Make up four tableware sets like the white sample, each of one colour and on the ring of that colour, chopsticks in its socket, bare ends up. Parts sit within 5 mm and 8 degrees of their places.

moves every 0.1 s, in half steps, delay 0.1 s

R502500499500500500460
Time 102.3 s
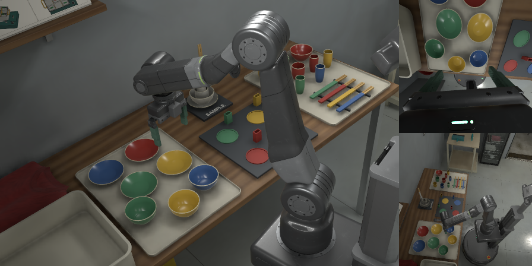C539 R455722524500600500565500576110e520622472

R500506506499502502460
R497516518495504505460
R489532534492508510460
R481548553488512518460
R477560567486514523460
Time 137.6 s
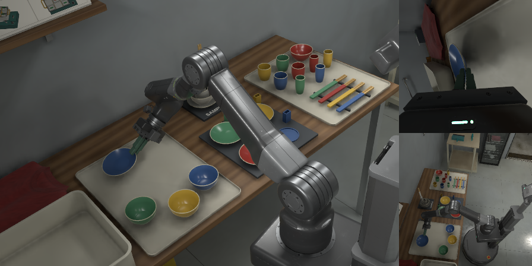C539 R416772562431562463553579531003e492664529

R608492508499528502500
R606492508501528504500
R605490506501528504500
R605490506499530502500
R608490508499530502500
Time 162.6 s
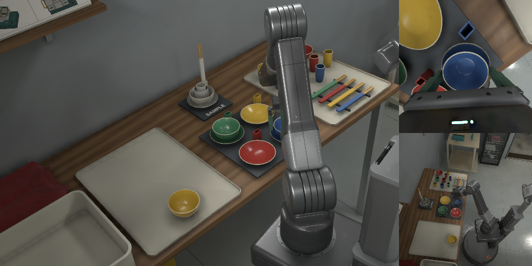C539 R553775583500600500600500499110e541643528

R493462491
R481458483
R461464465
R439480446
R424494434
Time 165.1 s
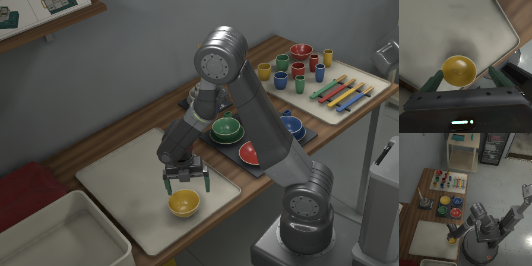C539 R459769503501600500600499499110e497631474

R490500492
hold
hold
hold
hold
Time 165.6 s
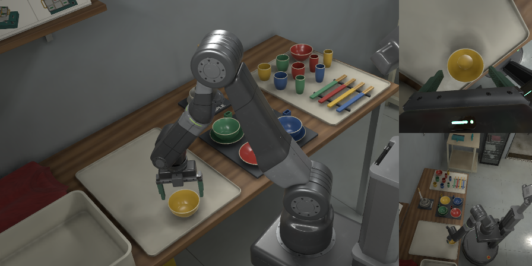C539 R458769502500600500600500499110e496632474

hold
R504498501
hold
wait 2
R502518501
R502538501
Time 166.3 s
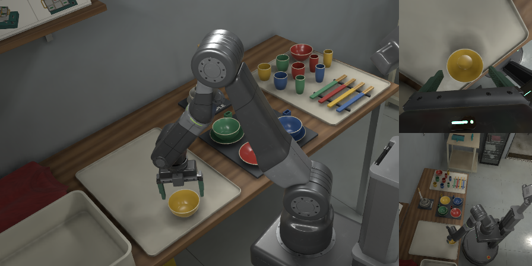C539 R458771503500600500600500499110e495632474

R502546501
R502540499
R502522499
hold
hold
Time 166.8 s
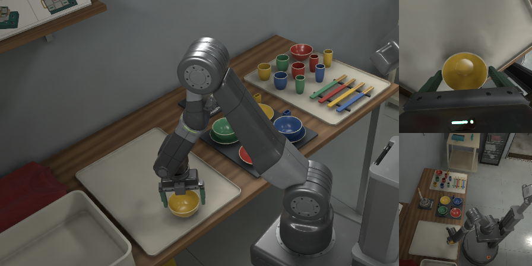C539 R458779503500600500600500499110e488637477

R502498499502500501482
hold
R502500499500500500500
hold
hold
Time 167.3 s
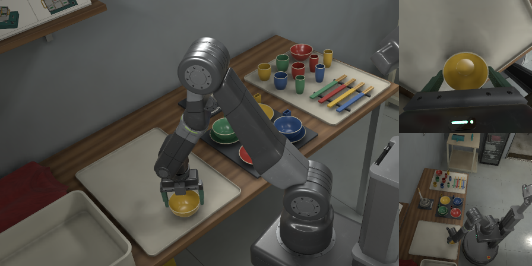C539 R458779503500600500600500499101e488637476

hold
R500496500
R502484499
R505470505
R520464526
R533464551
R547470574
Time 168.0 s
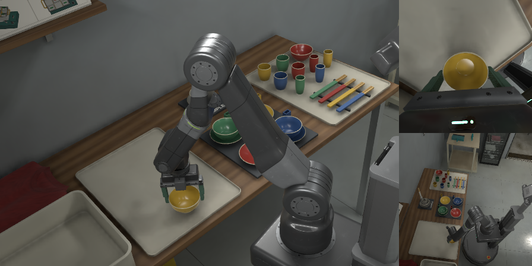C539 R462772508500600500600500499101e495633478

R555476586
R559480592
R559482592
R560482591
R559482592
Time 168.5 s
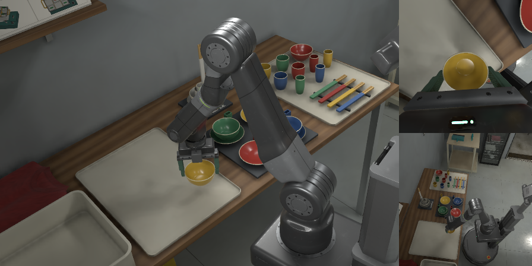C539 R475767530500600500600500499101e505631490

R559482592
R559482592
R559480592
R559480592
R559482592
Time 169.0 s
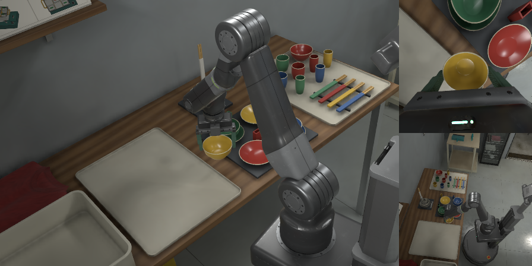C539 R491762555500600500600500499101e514632502

R558482590
R558482590
R558480590
R558482590
R558482590
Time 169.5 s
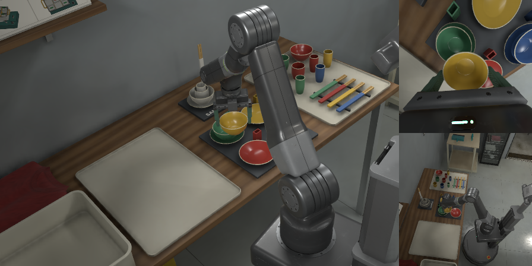C539 R507758580500600500600500499101e521637515

R558484590
R558488590
R557500588
R554512585
R544536569
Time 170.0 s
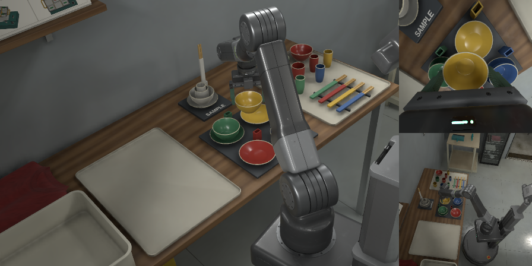C539 R523756605500600500600500499101e527647530

R532556547
R517554522
R506540507
R501520498
hold
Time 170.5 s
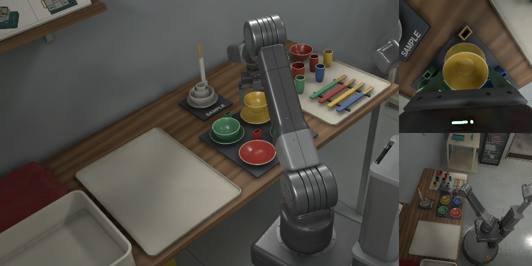C539 R528768615500600500600500499101e528656539

hold
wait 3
R499496496
R497496497
hold
hold
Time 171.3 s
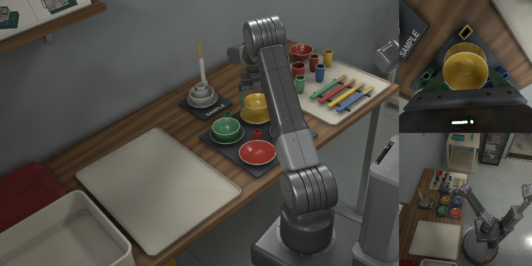C539 R528768615500600500600500499101e528656539

hold
R499514496
R499530496
R499532498
R499522498502498501500
R501510498
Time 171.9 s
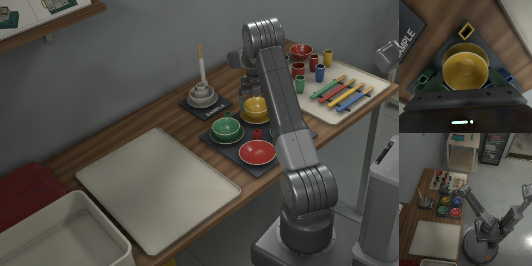C539 R528774615500600500600500499101e528659541

hold
hold
hold
R499498496500502500510
hold
hold
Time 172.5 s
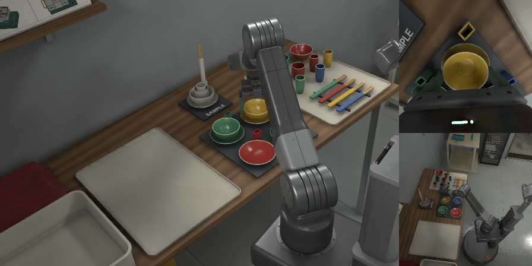C539 R528775614500600501600500499103e528659541

hold
R501492498
R499480498
R499462498
R499444498
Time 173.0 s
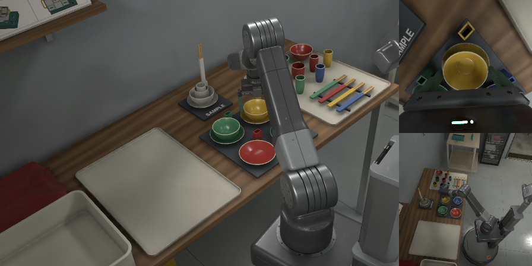C539 R528771614500600501600500499110e528657540

R501442498
R501456498
R499474498
R499488498
hold
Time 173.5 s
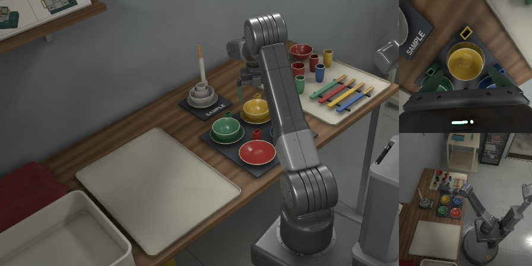C539 R528762615500600501600500499110e529653536

hold
hold
B499497500
B498491500
B497484500
B495477500
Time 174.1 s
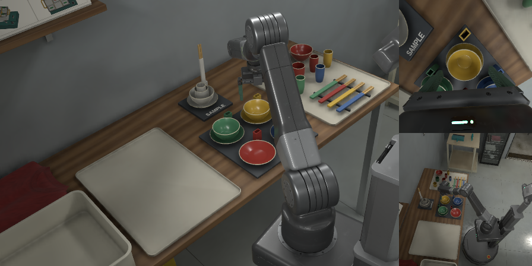C539 R531762617500600501600500499110e532653538

B494471500
B493465500
B492459500
B490454501
B489450501
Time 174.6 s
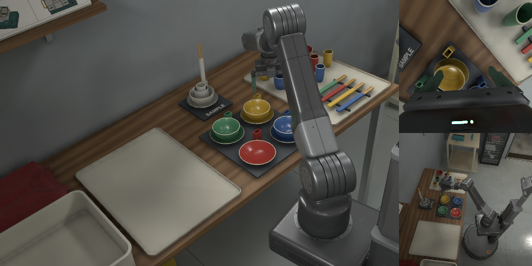C539 R546762629500600501600500499110e548653551

B488445500
B488441500
B487437500
B486435501
B485432501
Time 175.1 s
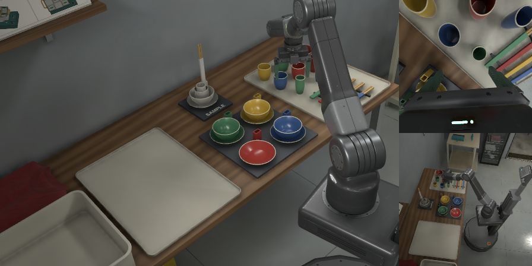C539 R573762650500600501600500500110e574653571

B485430500
B485429500
B486429500
B486429501
B485430501
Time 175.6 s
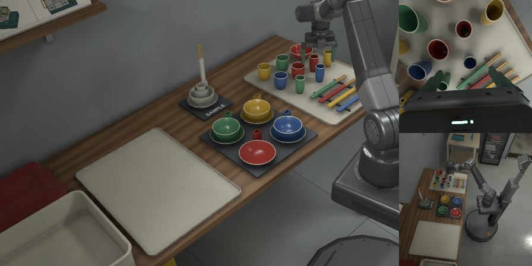C539 R603762674500600501600500500110e605653595

B485431501
B486433500
B486435500
B487438500
B488442500
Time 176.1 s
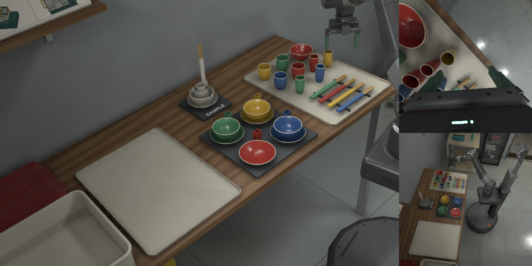C539 R632762697500600501600500500110e633653618

B489447500
B489451501
B491456501
B492461500
B493467500
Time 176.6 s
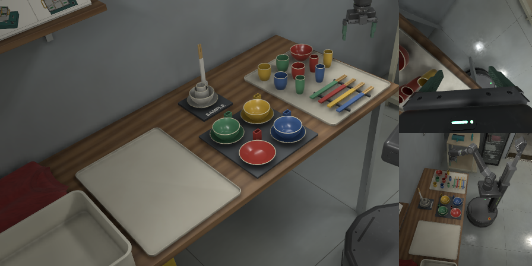C539 R652762713500600501600500500110e654652634

B494473500
B496480500
B497487500
B499493500
hold
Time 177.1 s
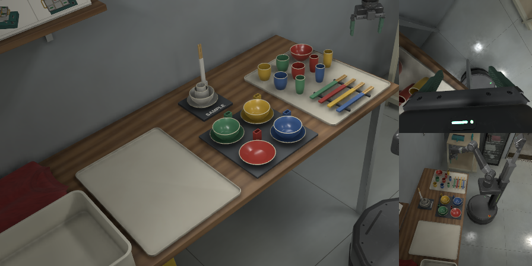C539 R660762719500600501600500500110e662652640

hold
hold
hold
R487498497
R466500499
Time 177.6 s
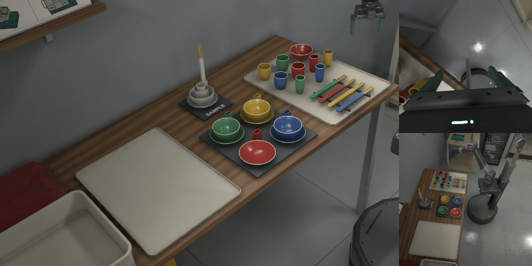C539 R658762719500600501600500500110e661653641

R440502500
R419502500
R407502501
R401502500
R397502502
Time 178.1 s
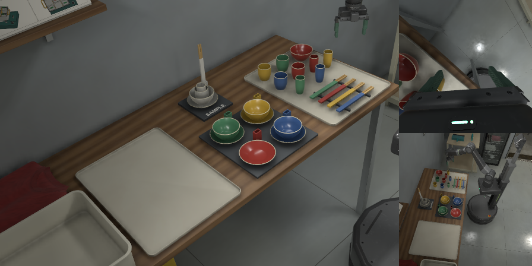C539 R635763720500600501600500500110e650656641

R396504500
R399504501
R399502501498500501500
R399502501
R399504501
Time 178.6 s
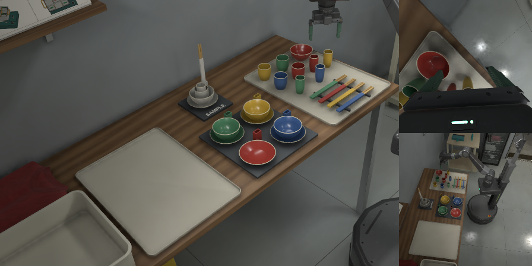C539 R609764721500600500600500500110e636666641

R404508499
R415514501
R444520499
R473522499
R491514498
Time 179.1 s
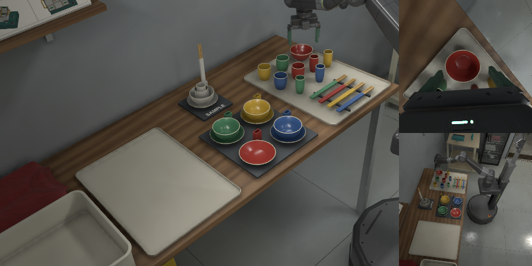C539 R591769722500600500600500500110e626676642

hold
hold
hold
R499506496
R498518494
R498530492
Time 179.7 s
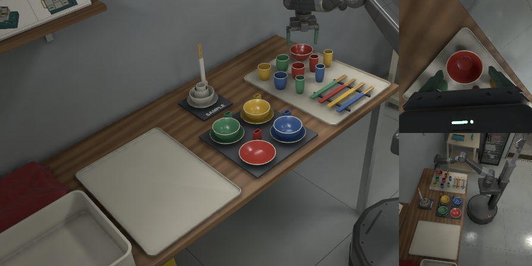C539 R590772721500600500600500500110e625677643

R498536494
R499532496
R501524498
R501510498
hold
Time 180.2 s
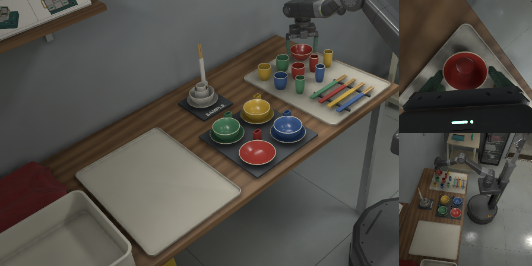C539 R590779721500600500600500500110e624681644

hold
R499498498500500500482
hold
hold
hold
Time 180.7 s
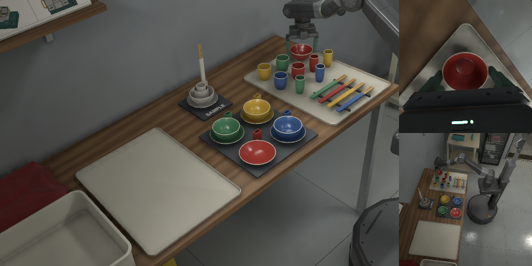C539 R590779721500600500600500500102e624681644

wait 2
R501494498
R501482498
R499462496
R497434490
R492414479
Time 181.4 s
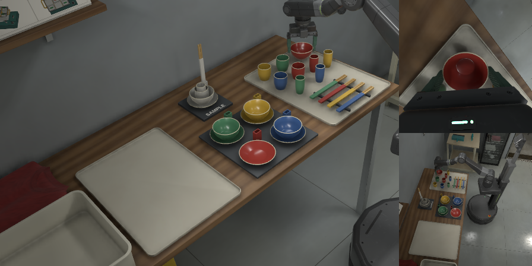C539 R590772720500600500600500500101e625676642

R483412455
R473426431
R465446412
R461464403
R459478397
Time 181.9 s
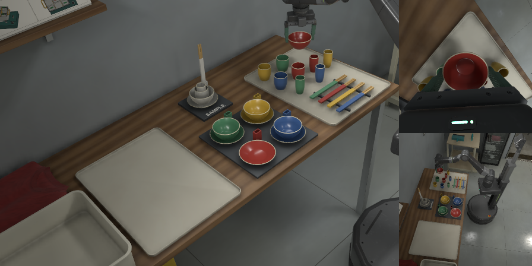C539 R583755704500600500600500500101e624659628

R459486397
R459494397
R459498397
R459500395
R459500397
